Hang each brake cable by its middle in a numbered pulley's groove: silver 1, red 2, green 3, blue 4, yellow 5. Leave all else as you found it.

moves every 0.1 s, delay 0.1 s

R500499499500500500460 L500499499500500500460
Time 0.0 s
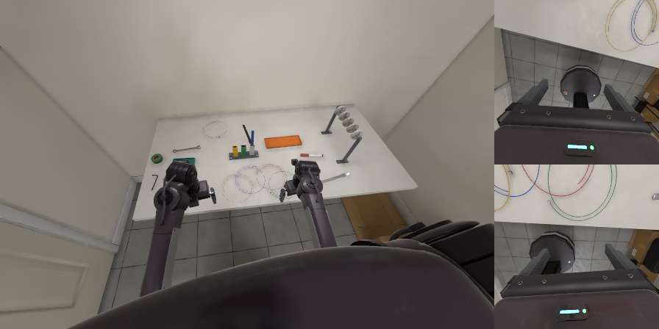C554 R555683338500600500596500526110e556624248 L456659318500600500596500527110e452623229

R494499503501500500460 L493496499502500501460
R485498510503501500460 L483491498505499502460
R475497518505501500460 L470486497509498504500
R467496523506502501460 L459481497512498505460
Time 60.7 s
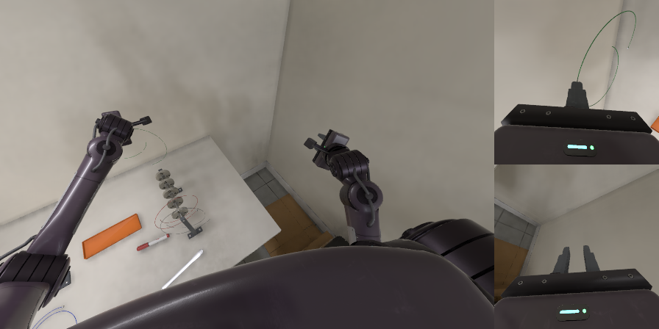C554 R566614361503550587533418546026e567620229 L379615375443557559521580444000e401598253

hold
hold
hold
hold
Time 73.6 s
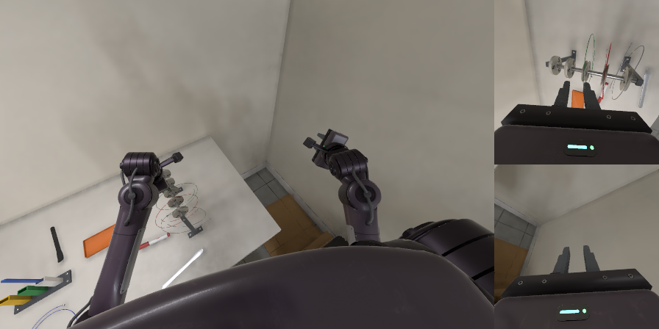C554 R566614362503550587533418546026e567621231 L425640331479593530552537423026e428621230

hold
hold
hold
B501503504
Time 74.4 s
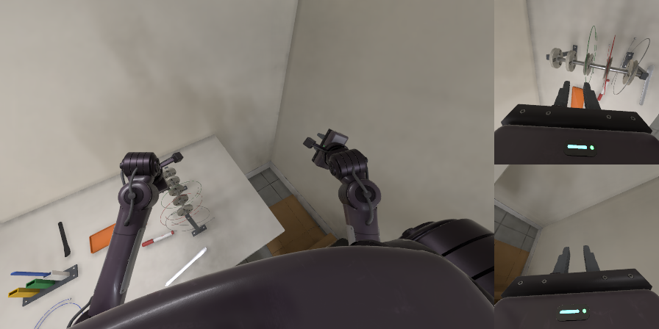C554 R565614362502550587534418546026e565621231 L423639331478593530551537423026e426621230

B504538550
B504544557
B505549564
B505553570
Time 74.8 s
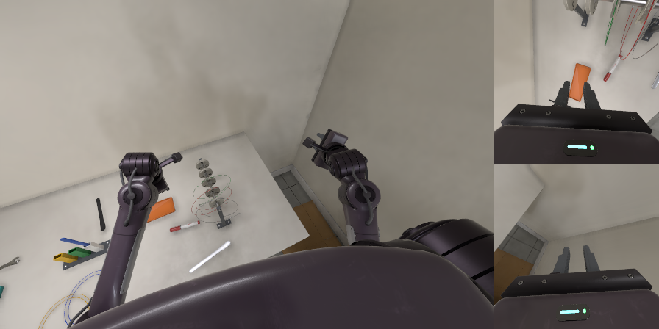C554 R565614362503550587533418546026e567620230 L424640330479593530552537423026e428621230

B504555574
B504558577
B505560579
B505560580
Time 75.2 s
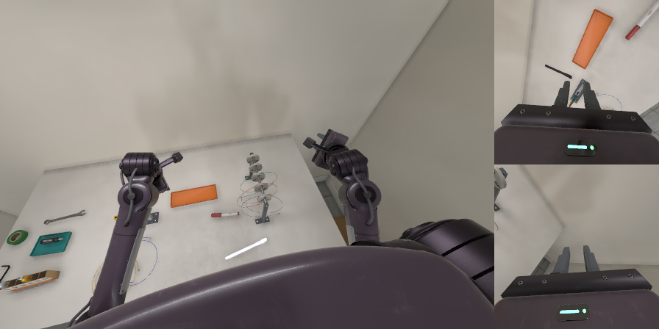C554 R565614362503550587533418546026e567620230 L424640330479593530552537423026e428621229

B504560579
B504558576
B504555573
B505552569
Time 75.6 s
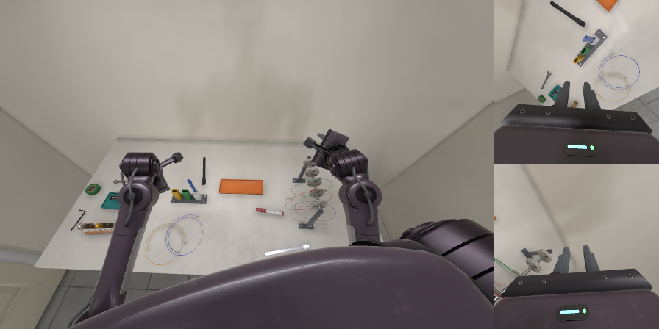C554 R566614362503550587533418546026e568620230 L425640330479593530552537423026e429621229

B505548564
B504543557
L502499500 B503537549
B503530540
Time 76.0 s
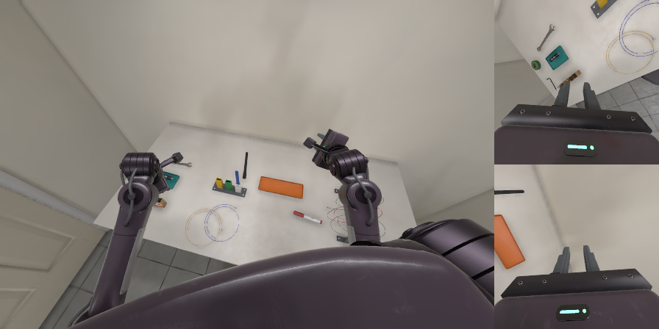C554 R566614362503550587533418546026e568620230 L425640330479593530552537423026e429621230

B503524531
B502517522
B501509512
hold
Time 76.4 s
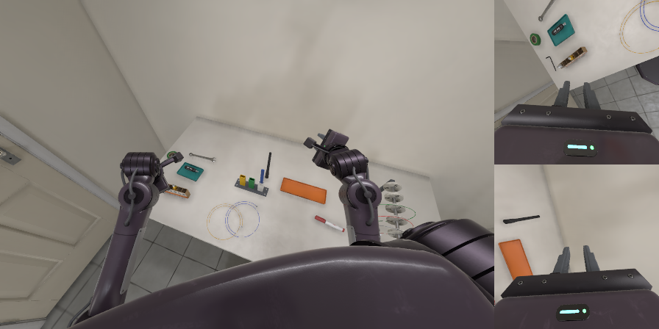C554 R566614362503550587533418546026e568621231 L425640331479593530552537423026e429621230

hold
hold
hold
hold
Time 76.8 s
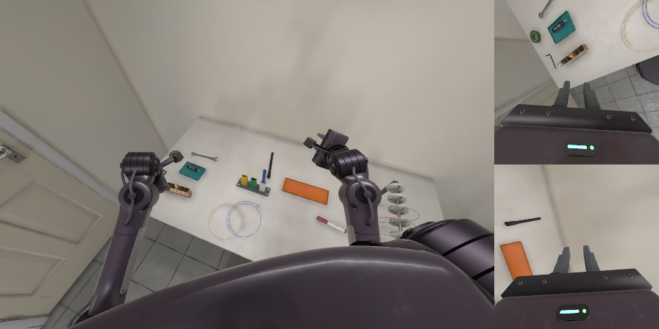C554 R566614362503550587533418546026e566621231 L424639331479593530551537423026e428621230

hold
hold
hold
hold
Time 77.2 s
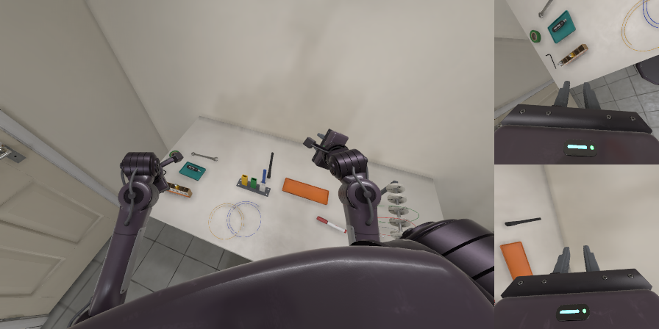C554 R566614362503550587533418546026e567621231 L425640331479593530552537423026e429621230

R494508492496499500500 L507504493502494498500
R485517485490499499500 L513510487504487495500
R477525479486498498500 L519515481506481492500
R471531475483497498500 L524518477507476490500
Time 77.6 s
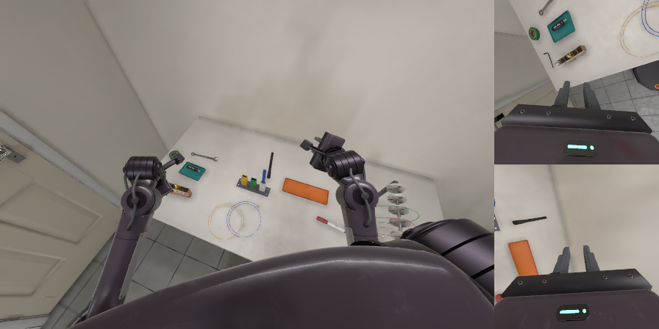C554 R562618359502556583532421552026e568620229 L427642328479593531560537429026e427621227

R469536472480497498500 L528520475508473489500
R467539470478496498500 L530522474509471488500
R467538471478495499500 L530522474508471488500
R466538473479496499500 L529522473508471487500
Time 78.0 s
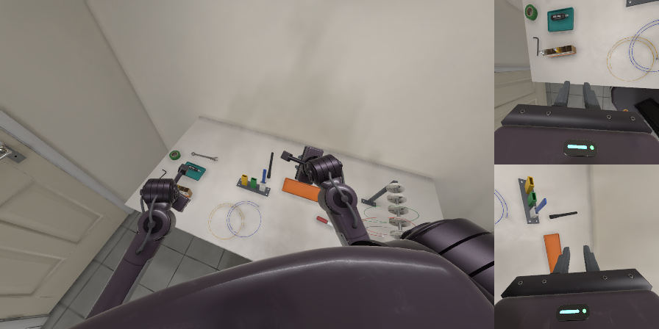C554 R547635347500580561526441577026e577619233 L441652317482592535590530469026e419618216

R465537477481496499500 L529523473508471487500
R467536482483496499500 L530523473508471486500
R468535490485497500500 L530522473508471486500
R469535496487498500500 L531521473507472486500
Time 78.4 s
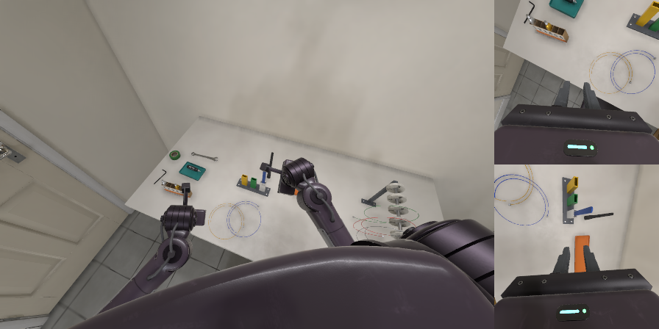C554 R533652338499593536520465591026e573621241 L454662306484591539598511514026e413615215

R469534499489498500500 L530521473507472486500e512506501
R469533501490498499500 L531522473507472485500e525511489
R470533501490499499500 L532522472507472485500e530510478
R471533501490499500500 L531522473506472485500
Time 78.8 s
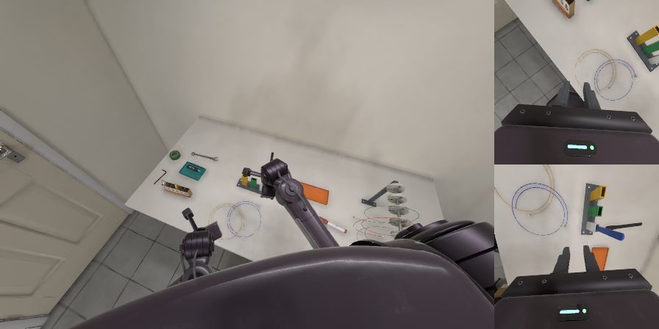C554 R521666338500598522518479596026e567623248 L466670296486590542586490550026e418617214

R472532502491498500500 L527521479503473485500
R473532504493498500500 L521521486500473485500
R475532506494499500500 L514522497495474486500
R478530507495499500500 L507522507490475487500
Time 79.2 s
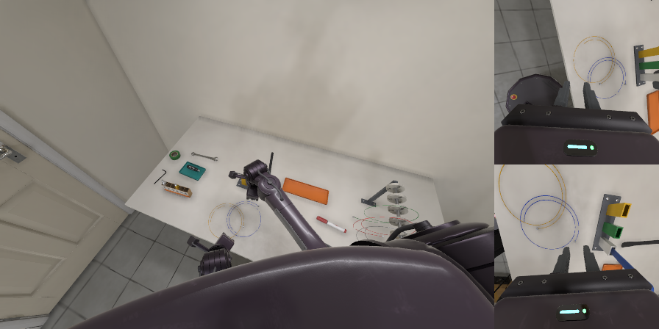C554 R507682340500600507515493599026e553623261 L478682287489591539549471582026e436620202

R481526507496499500500 L501521516486476488500
R485522505497499501500 L497519521483476489500
R490515503 L496517520483479491500
R494509502499500500500 L497514516486482493500
